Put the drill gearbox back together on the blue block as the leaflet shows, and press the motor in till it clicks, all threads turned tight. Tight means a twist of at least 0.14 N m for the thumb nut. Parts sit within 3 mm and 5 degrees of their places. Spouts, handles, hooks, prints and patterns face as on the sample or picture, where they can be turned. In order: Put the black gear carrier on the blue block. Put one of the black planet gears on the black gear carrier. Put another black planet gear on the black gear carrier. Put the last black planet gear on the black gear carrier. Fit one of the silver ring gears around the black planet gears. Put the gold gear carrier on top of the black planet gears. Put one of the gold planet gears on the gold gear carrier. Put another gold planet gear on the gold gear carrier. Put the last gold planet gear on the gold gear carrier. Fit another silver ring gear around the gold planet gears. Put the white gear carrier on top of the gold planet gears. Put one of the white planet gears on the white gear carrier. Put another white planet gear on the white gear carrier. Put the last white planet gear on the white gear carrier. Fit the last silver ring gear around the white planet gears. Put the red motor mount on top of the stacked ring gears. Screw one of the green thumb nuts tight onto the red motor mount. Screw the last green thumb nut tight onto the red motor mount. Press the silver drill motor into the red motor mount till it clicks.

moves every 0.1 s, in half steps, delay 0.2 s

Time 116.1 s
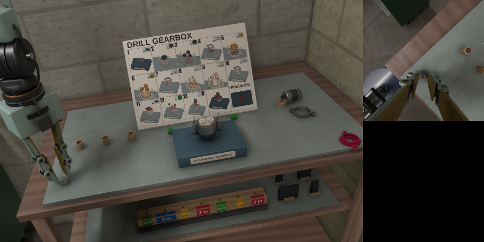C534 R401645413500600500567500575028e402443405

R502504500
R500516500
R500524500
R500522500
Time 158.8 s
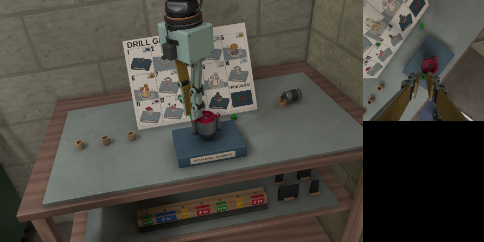C534 R498619439500600500555500417021e465436383

R500500500502580500500
R500500500500580500500
R498500500500580500500
R498500500502582500500
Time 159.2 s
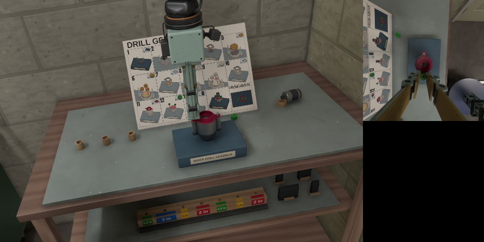C534 R498619439500600500505500400021e465436383

R500500500502580500500
R500500500500580502500
R500500500500580500500
R500500500500582500500
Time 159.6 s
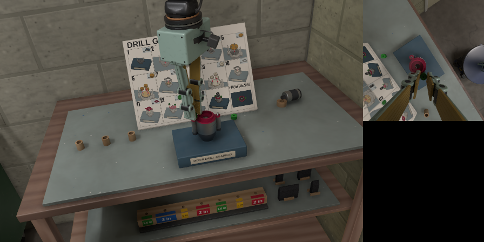C534 R498619439500600500441500419021e465436383

R500500502500580500500
R500500502502580500500
R500500502502580500500
R500500500500580500500
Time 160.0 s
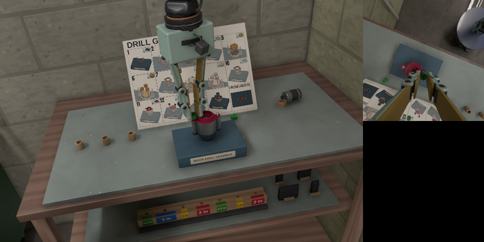C534 R498619439500600500405500468021e465436383

R500500500500572500510
R500500500500540500506
R500500502500512500500
hold
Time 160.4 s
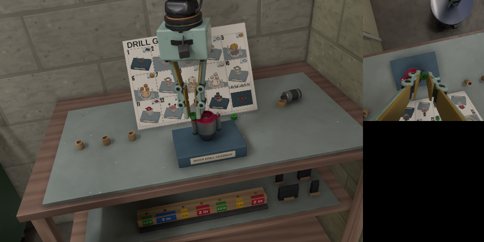C534 R498619439500600500403500525021e465436383

R500500500
hold
hold
R500500500500466500500
